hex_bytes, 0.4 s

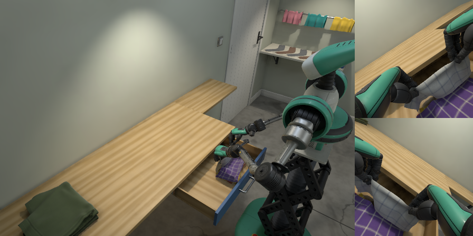R 366 1063 1292, -24 97 -6, -86 -18 47, 0, tips 15 41 126, 21 53 126, 4 49 126, -12 47 122, -28 49 109. L 275 1071 1168, -2 97 24, 71 18 -68, 0, tips 15 -42 125, 22 -52 126, 2 -48 126, -13 -47 122, -28 -49 109. Base. Camera 1924, 1 56 83, 100 -1 0

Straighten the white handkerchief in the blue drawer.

7D771194B732800806FFF8008008008008008008008008008008008008008008007E38F59498BC7F1812FFF800800800800800800800800800800800800800800800800800800
